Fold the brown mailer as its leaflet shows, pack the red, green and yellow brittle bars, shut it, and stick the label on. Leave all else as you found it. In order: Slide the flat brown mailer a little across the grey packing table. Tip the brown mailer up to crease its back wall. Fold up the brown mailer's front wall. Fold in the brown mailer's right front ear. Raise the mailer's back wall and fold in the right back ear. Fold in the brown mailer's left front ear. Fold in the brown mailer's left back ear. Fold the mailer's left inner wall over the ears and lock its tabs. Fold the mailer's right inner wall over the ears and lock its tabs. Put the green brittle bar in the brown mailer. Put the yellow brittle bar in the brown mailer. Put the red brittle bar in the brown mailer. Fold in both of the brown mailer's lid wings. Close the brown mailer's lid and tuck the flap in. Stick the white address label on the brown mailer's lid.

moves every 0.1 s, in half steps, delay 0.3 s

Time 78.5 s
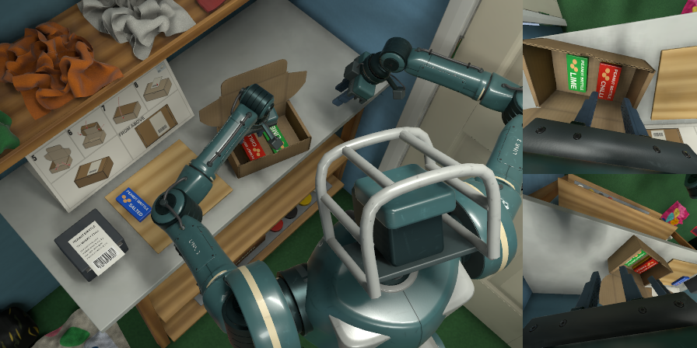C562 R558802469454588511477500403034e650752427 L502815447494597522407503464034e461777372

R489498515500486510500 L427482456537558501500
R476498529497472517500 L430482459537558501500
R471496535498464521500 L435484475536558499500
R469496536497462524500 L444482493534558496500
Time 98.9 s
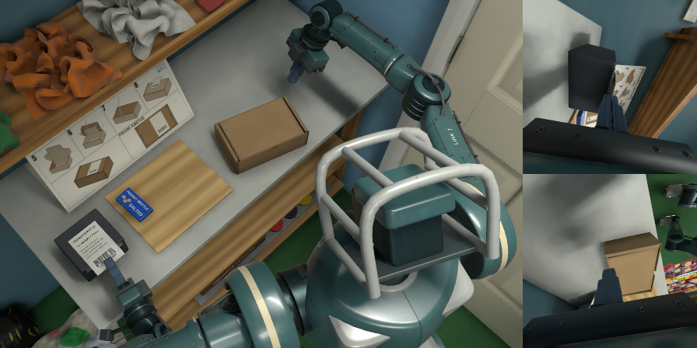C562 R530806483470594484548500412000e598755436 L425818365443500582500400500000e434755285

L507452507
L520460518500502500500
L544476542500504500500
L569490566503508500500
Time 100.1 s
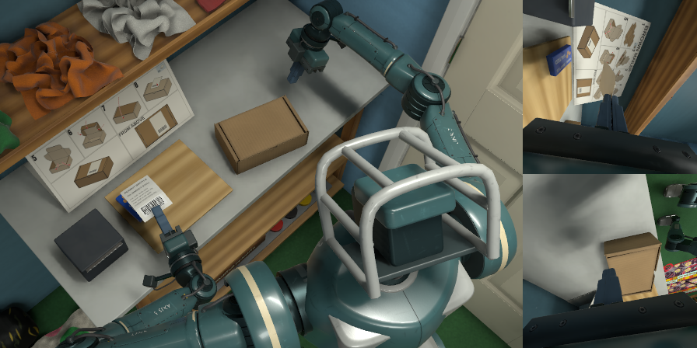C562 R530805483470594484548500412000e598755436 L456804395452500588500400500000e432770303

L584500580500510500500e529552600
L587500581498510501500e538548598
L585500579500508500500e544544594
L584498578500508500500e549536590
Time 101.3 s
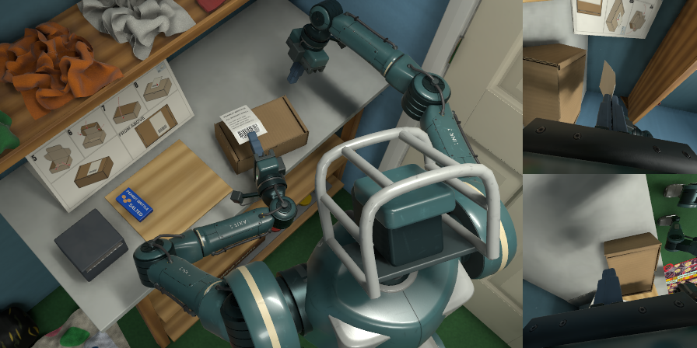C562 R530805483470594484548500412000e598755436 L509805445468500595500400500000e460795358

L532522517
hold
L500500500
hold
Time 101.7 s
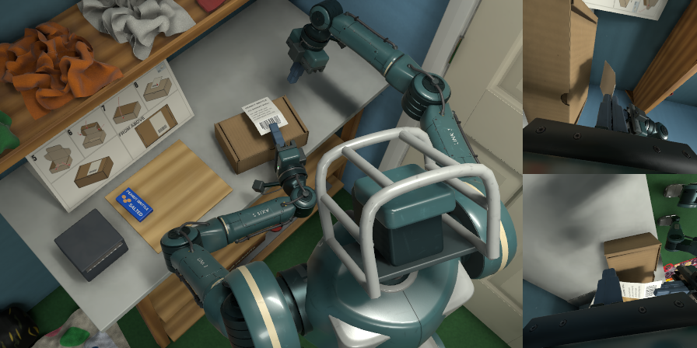C562 R530805483470594484548500412000e598755436 L520810452469500595500400500000e471798364

R496502498 L500502500
R473512480 L504516502500502500500
R448522461500502500500 L507530503
R435526450e478510496 L506532501
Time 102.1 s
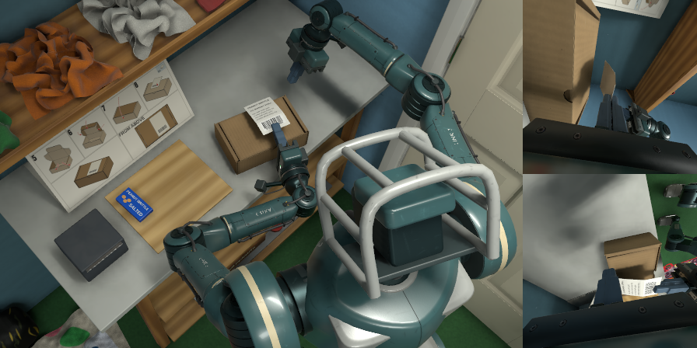C562 R530805483470594484548500412000e598755436 L520810452469500595500400500000e471798364

R433528447e475508493 L503528500
R434526449498502501500 L502526499
R439528455 L502524496
R462532473 L500516497
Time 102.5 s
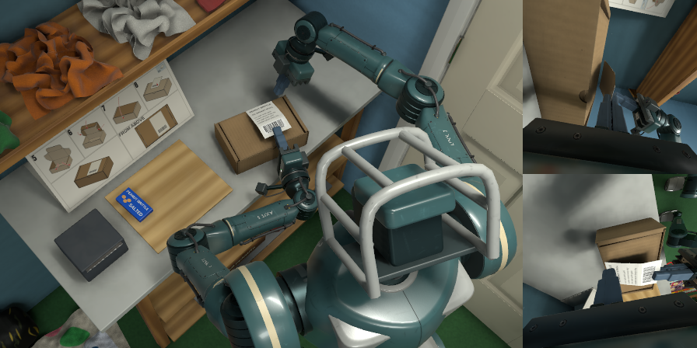C562 R518810473470594484547500412000e594757435 L521816452470500595500400500000e473800364

R485538489
R500538500
R500536500
R500524500 L500500500
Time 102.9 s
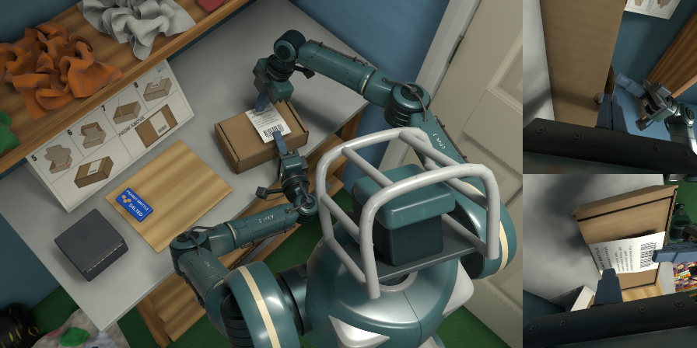C562 R510817467470594484547499411000e588761433 L521819451470500595500400500000e474802363

L500498500500500500512
L500496500
L502494496
L508496473
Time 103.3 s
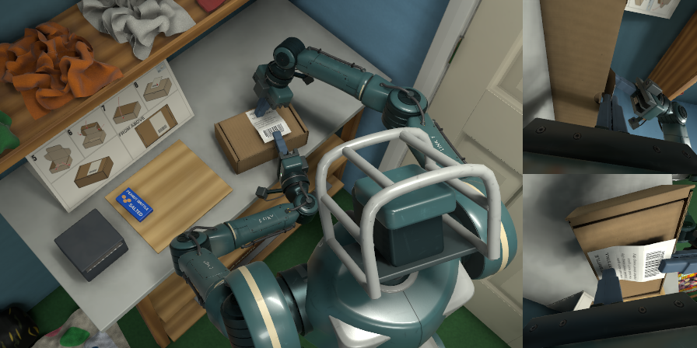C562 R510821467469594484547500412000e588763433 L521819452470500595500400500002e474802363

R502506499 L512496448e490508485
R506490488 L493490439e472502478
R514476475 L468478444e453492472
R521478463 L443464450e435480463
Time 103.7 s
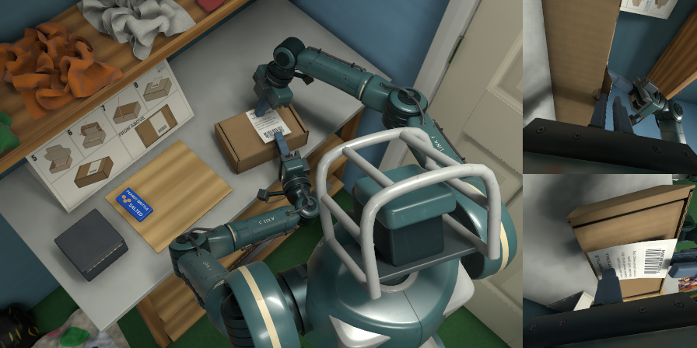C562 R510821467469594484547500412000e588763433 L523818446470500595500400500012e473802361

R523496457 L424456455500500500540e423470457
R515518470 L415456462500498500540e419462452
R506528488 L413458466501498502540e423456447
R500522497500500500500 L412458469501500502538e427452442
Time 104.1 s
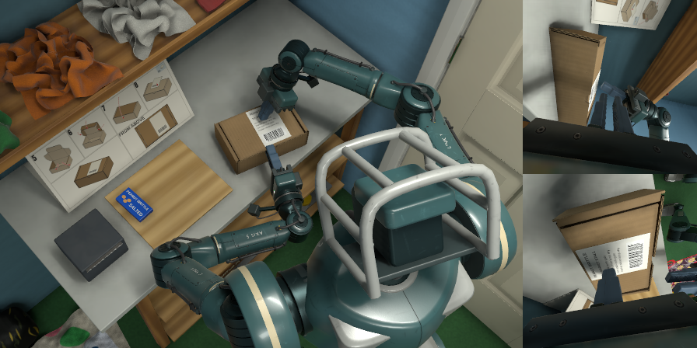C562 R513818460470594484546500411000e598763435 L512811435470500595500400500013e460799354

R500506497 L417462473e434452441
R506488488 L447478484
R512474475e526482506
R521476463e539482507
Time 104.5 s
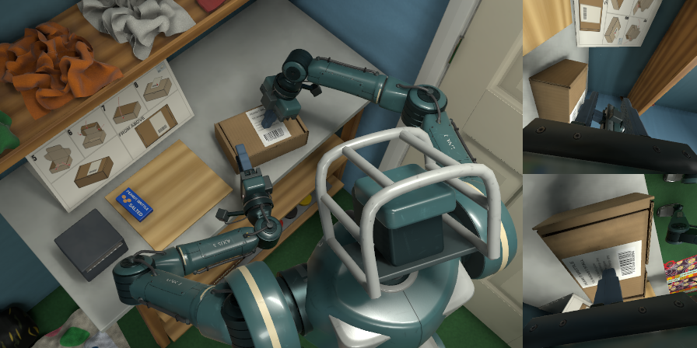C562 R514821459469594485546501411000e599764435 L496804429470500595500400500045e448791345

R523496457
R516518471
R505530489 L500500500
R500522500
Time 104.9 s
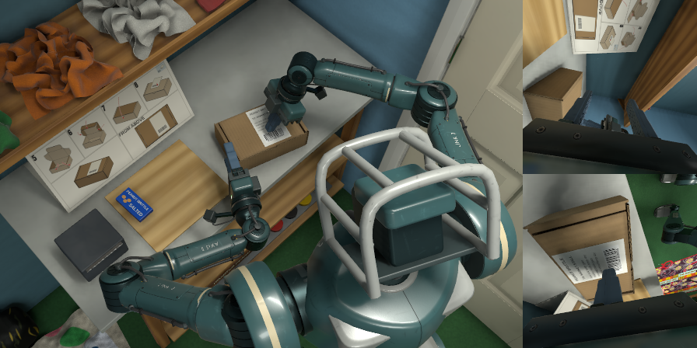C562 R517818453470594485546501411000e604762436 L492802427470500595500400500060e443787340

R500504500
R501474502
R508448504500500500540
R532438517500500500540
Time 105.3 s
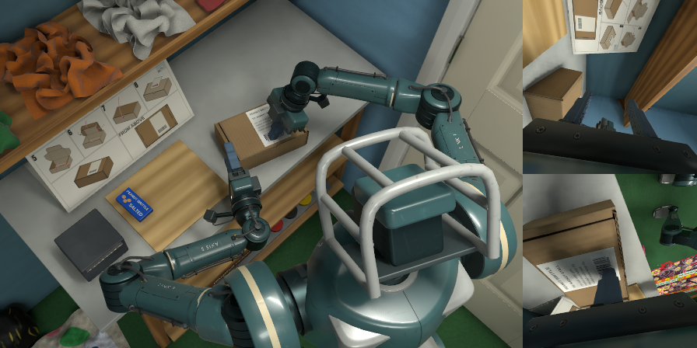C562 R519822450470594484546500411000e607764436 L492802427470500595500400500060e443787340

R558448530500500500540
R579458542500500500540e562478501
R588464545500500500540e565476498
R593466549500500500534
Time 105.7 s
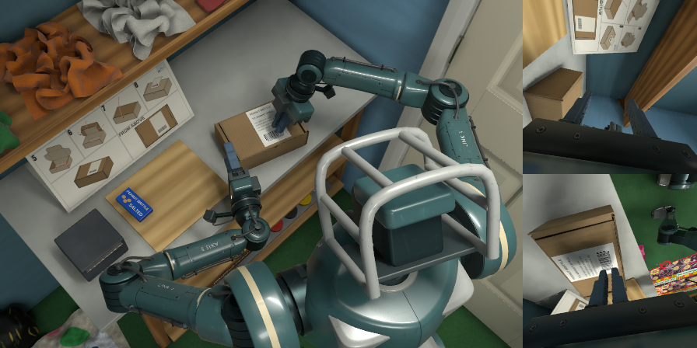C562 R525811454470594485546500411017e613759437 L492802427470500595500400500060e443787340

R595468548
R593466549
R586468545
R555480530
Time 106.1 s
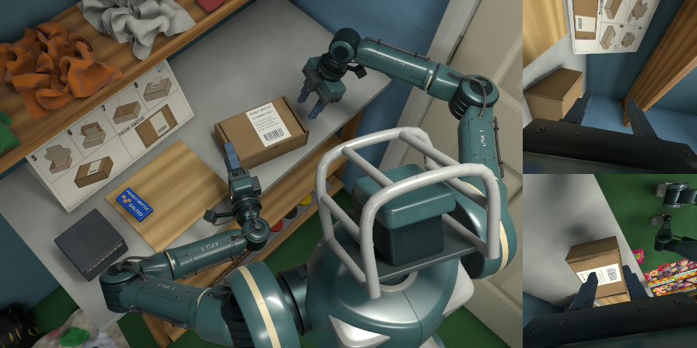C562 R544804464469594485546501411053e627756436 L492802427470500595500400500060e443787340

R520494511499500498500
hold
hold
hold
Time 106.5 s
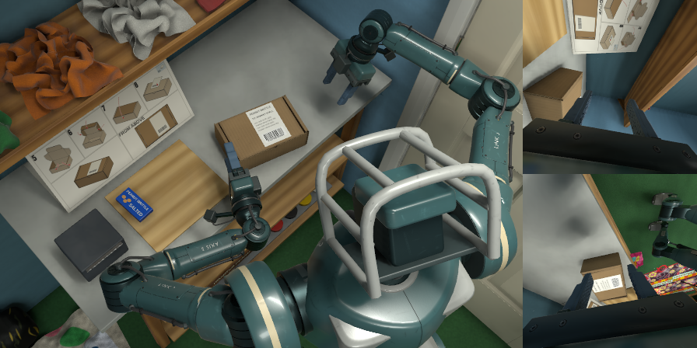C562 R556799470469594484546501411060e634754434 L492802427470500595500400500060e443787340

hold
hold
hold
hold
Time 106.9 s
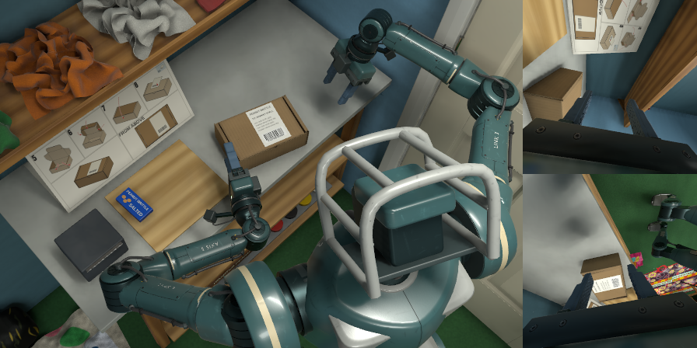C562 R556799470470594484546500411060e633754434 L492802427470500595500400500060e443787340

hold
hold
hold
hold
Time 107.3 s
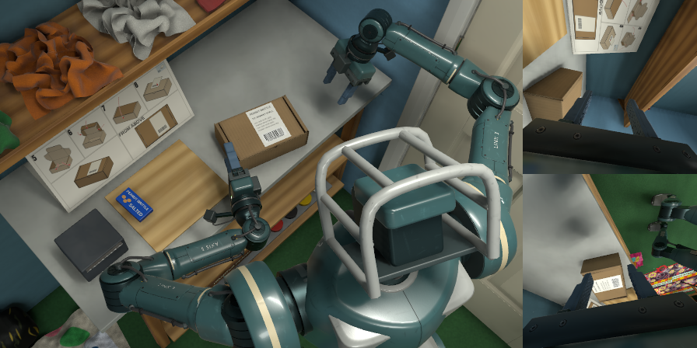C562 R556799470470594484546500411060e633754434 L492802427470500595500400500060e443787340

done
